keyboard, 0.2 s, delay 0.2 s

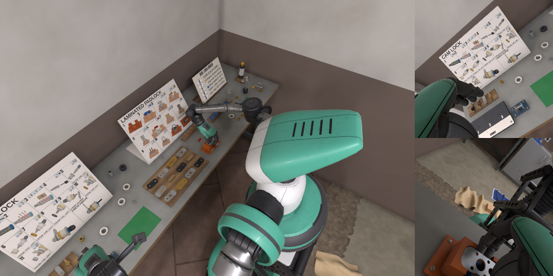R 18 1078 875, 4 100 -1, 83 -4 -56, 27, tips 15 25 124, 23 67 126, 6 67 125, -10 42 56, -22 42 51. L -278 746 154, 0 100 0, 82 0 -57, 96, tips 15 12 123, 21 -106 124, 4 -106 125, -13 -107 122, -28 -104 102. Base. Camera 1127, 0 77 64, 100 0 0

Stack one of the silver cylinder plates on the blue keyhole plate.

R> f7 x15
